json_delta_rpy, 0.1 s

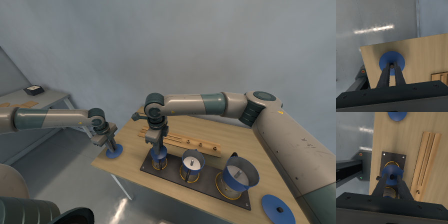R 429 152 156, 0 0 -100, 100 -5 0, 36. L 426 451 33, 0 0 -100, 100 -6 0, 15. Base. Camera 138 26 642, 75 20 -63, 26 -96 0

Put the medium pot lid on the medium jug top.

{"right": {"position": {"x": -0.6, "y": -7.3, "z": 14.8}}, "left": {"position": {"x": -0.7, "y": -4.5, "z": 17.3}, "grip": 0.06}}
